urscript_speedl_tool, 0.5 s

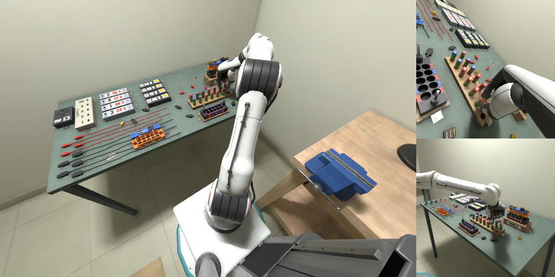R 99 515 785, -3 100 2, -86 -4 50, 4, tips 21 48 177, 24 85 179, 7 61 105, -14 57 94, -30 56 84. Base. Camera 589, 0 80 60, 100 0 0

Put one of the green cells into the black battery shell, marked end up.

speedl(in_tool([0.020, -0.003, -0.060, 0.01, 0.00, 0.05]), a=5)
rq_move(255)
set_thumb([0.003, 0.017, -0.006])
set_index([0.000, -0.013, -0.005])
set_middle([0.003, 0.001, -0.017])
set_ring([0.001, 0.000, -0.016])
set_little([0.002, 0.002, -0.013])
set_base([0.000, 0.000, 0.000])
